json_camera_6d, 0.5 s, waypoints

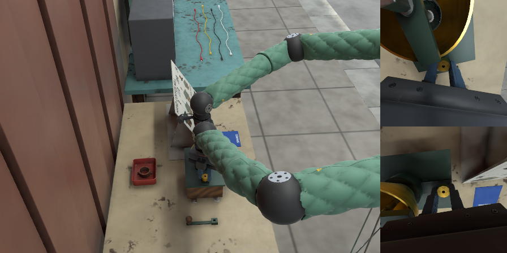R 50 74 1604, 3 77 64, -18 -62 76, 24. L 57 186 1469, 3 77 64, 90 26 -35, 24. Camera 1220, -3 -77 -64
{"right": {"position": [0.050, 0.074, 1.604], "rotation": [-0.984, 0.135, -0.117, -0.176, -0.623, 0.762], "gripper": 0.024}, "left": {"position": [0.057, 0.186, 1.469], "rotation": [0.437, -0.587, 0.682, 0.899, 0.261, -0.352], "gripper": 0.024}}

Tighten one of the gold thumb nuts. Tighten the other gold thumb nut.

{"right": {"position": [0.049, 0.074, 1.604], "rotation": [-0.588, -0.508, 0.630, 0.809, -0.391, 0.439], "gripper": 0.012}, "left": {"position": [0.056, 0.187, 1.467], "rotation": [1.000, -0.017, -0.018, -0.003, 0.636, -0.772], "gripper": 0.012}}
